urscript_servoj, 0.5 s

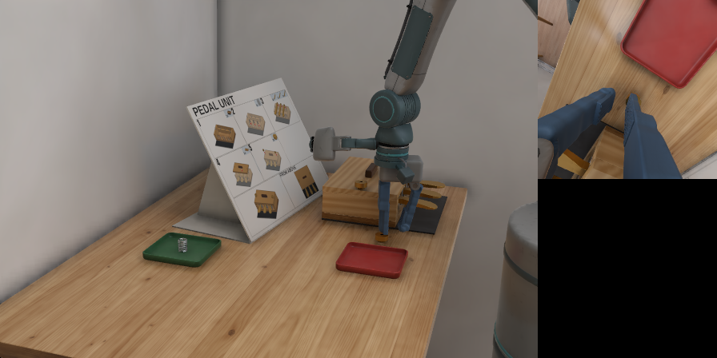R joints -66 40 121 -1 19 48, 218 411 33, 0 -1 -100, -31 95 -1, 20. Torso joints 253. Base. Camera -1160 123 561, 89 35 -30, 38 -93 2
servoj([-1.1448, 0.7007, 2.1095, -0.0151, 0.3372, 0.8423])
rq_move(197)
set_torso([0.253])
set_base([0.000, 0.000, 0.0000])

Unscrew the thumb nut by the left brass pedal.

servoj([-1.1279, 0.6615, 2.0723, 0.0045, 0.4135, 1.0284])
rq_move(160)
set_base([0.000, 0.000, 0.0002])
